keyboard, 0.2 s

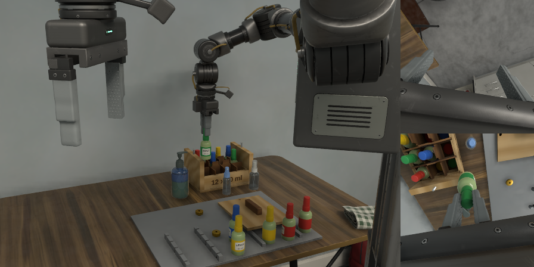R 21 448 1483, 0 100 -1, 41 -1 -91, 19. L -127 141 512, 0 100 0, -23 0 -97, 110. Base. Camera 1441, 0 29 96, 100 0 0

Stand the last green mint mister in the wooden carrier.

R> d5 w34 x6
